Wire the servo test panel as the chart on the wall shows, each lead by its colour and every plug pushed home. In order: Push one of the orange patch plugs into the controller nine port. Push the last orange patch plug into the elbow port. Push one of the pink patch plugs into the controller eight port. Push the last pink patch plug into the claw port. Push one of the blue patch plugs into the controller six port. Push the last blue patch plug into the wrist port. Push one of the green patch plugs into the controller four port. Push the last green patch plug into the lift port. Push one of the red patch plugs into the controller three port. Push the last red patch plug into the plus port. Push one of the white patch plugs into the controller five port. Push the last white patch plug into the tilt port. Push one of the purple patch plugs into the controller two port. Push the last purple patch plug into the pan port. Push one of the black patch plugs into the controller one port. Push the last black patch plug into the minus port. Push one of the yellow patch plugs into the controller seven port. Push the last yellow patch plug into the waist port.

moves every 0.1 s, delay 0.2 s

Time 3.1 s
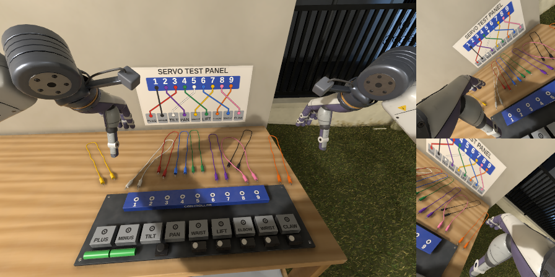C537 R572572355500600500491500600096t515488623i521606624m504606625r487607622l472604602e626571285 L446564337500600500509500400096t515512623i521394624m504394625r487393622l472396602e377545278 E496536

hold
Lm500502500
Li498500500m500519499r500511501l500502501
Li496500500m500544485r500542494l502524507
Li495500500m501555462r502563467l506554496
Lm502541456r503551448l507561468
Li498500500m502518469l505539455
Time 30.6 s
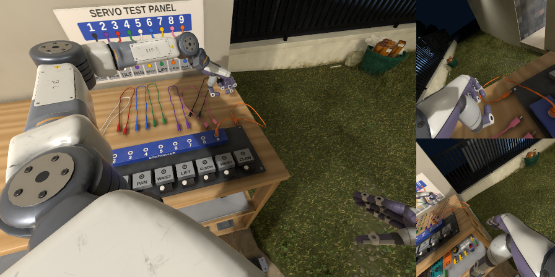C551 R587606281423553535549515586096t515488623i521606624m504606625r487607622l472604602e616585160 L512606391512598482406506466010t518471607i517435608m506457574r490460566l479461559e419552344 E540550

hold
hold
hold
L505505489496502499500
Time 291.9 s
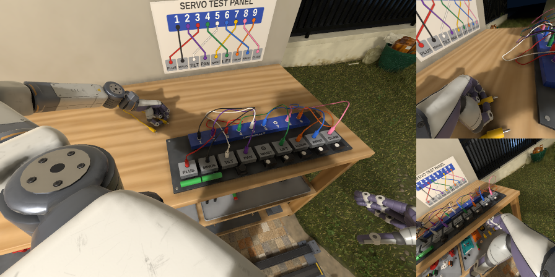C551 R587605281423553535549515586096t515488623i521606624m504606625r487607622l472604602e616585160 L451632380540588475447500415001t518465606i522443607m507456569r491460561l479460555e385551309 E540550

L502479499508509499500t503495497i496505497m500500497r499499497l500499498
L503481500514515497500m500500497l500499498
L504482501518518496500i501505497m500500497
Re500500501 L505482500519519496500t501494497m500499498r500499499l500499499e496513492
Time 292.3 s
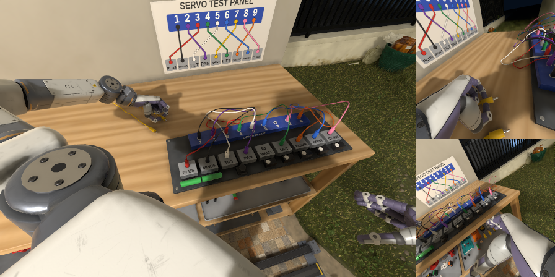C551 R587605281423553535549515586096t515488623i521606624m504606625r487607622l472604602e616585160 L451625380539590479440508421001t518466606i519444607m507456565r490460558l479460553e383551306 E540550

L507481499519520496500t501495497l500499499e498514495
L508481499519520496500t501494497r500499499e499511497
L509483499519520497500t501495497r500499499e500509499
L510483499520520496500r500498499e501509501
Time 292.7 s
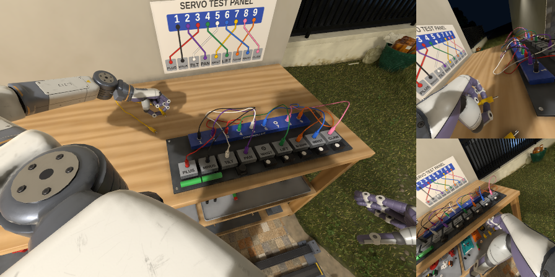C551 R587605281423553535549515586096t515488623i521606624m504606625r487607622l472604602e616585160 L454617381539592494421530446002t519466606i519443608m507455563r490459557l478458551e382556303 E540550

L511484499520520496500e502508503
L512484499520520496500e504508507
L512484498519520497500e504506507
L512485498519520497500t500495498e505505509
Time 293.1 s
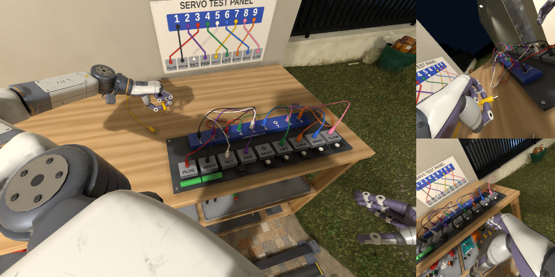C551 R587605281423553535549515586096t515488623i521606624m504606625r487607622l472604602e616585160 L458610381544590508412545481002t519466606i519443608m507455563r490457556l478458551e383559304 E540550

L511487499517518497500
L510488499515516497500
L506493499509510498500
hold
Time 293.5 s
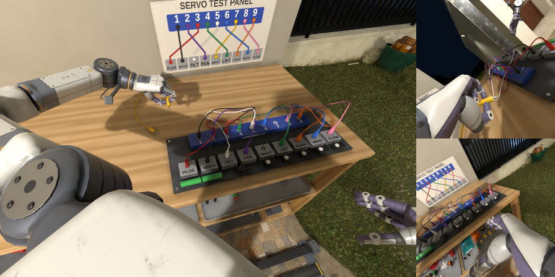C551 R587605281423553535549515586096t515488623i521606624m504606625r487607622l472604602e616585160 L463604381551584519414548518002t519466606i519443608m507455563r490457556l478458551e385560308 E540550

L500500500
hold
L501500500500500500500
L511494499503503500500
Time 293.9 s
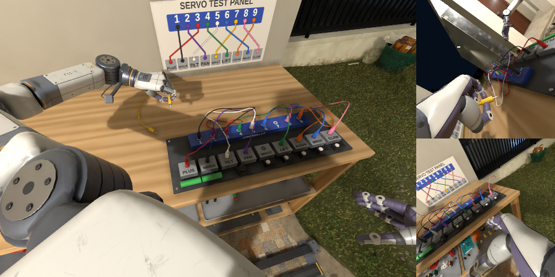C551 R587605281423553535549515586096t515488623i521606624m504606625r487607622l472604602e616585160 L464602381553582520416548526002t519466606i519443608m507455563r490457556l478458551e385560309 E540550

L524488498506506499500
L541485497509509498500
L552487497511511498500
L560492495513513498500
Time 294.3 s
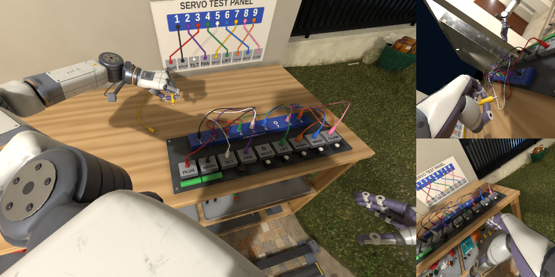C551 R587605281423553535549515586096t515488623i521606624m504606625r487607622l472604602e616585160 L471599380555581522418547533002t519466606i519443608m507455563r490457556l478458551e387559313 E540550

L562496495513514497500t501494497i500506497
L564499495514514497500
L564500496514513497500t502493496i501507496
L564500495514513497500t502491496i502508496e542484535
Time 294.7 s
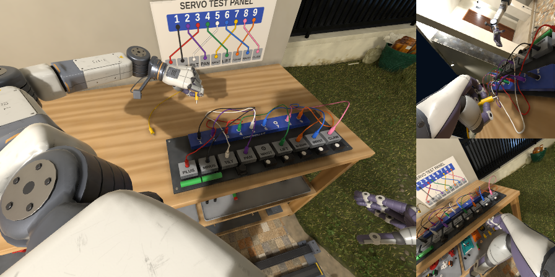C551 R587605281423553535549515586096t515488623i521606624m504606625r487607622l472604602e616585160 L497596379562575525428541556002t519466606i519443607m507455563r490457556l478458551e398553328 E540550

L563499495514514497500t501490495i502509495e547484534
L563499495514514497500t501488495i502511494
L564500494513513498500t500492496i501508495
L564500495513513498500i501509495
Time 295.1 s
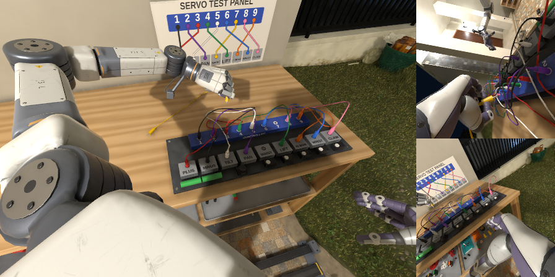C551 R587605281423553535549515586096t515488623i521606624m504606625r487607622l472604602e616586160 L527596377570566526445528579001t520465606i520443608m507455563r490457556l478458551e417547342 E540550

L564500495514514497500t501491495i501510494
L562507495514514497500t501489494i501511493
L559515495514513497500t501488494i502512493
L545528496511511498500e550515507
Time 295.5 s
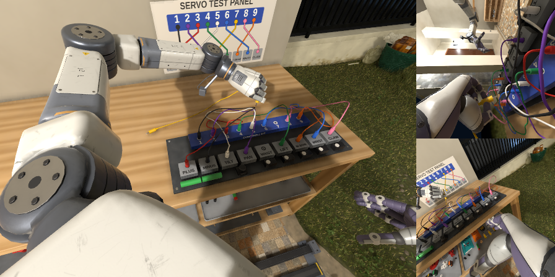C551 R587605281423553535549515586096t515488623i521606624m504606625r487607622l472604602e616586160 L551596376577560524461514591001t519465606i519443608m507455563r490457556l478458551e442547352 E540550

L527538498508508498500e536518504
L512538500505504499500t501489495e519519500
L503528500t501490495i502510494e509514500
L500516500t499490496i502510495e503511500
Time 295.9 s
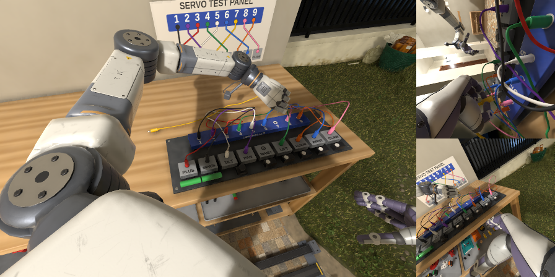C551 R587605281423553535549515586096t515488623i521606624m504606625r487607622l472604602e616585160 L568610375581555520475501597001t519465606i519443607m507455563r490457556l478458551e458554354 E540550

L500508500t499494498i501507497m500500499e502504500
L499504500e500501500
Le499500500
hold
